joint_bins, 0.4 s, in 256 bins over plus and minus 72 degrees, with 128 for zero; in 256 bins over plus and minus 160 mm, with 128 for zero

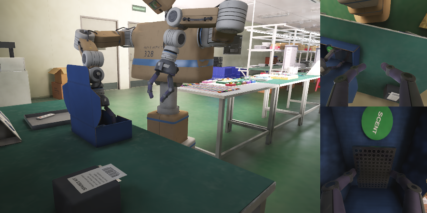R joints 88 9 -115 79 -51 3 -3, 428 -73 836, 6 22 -97, -97 25 0, 78, tips 0 -49 146, 0 46 146. L joints 98 32 -86 131 -84 -6 99, 350 157 993, 24 -18 -95, 3 98 -18, 34, tips 0 25 146, 0 -25 147. Torso joints 531. Base. Camera 1079 651 1159, -81 -53 -23, -55 83 1

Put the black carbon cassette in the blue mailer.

125 127 127 125 130 127 126 128 128 122 129 128 136 129 128 128 128 128 128 128 128 69 128 128 128 128 128 128 128 128 128 128
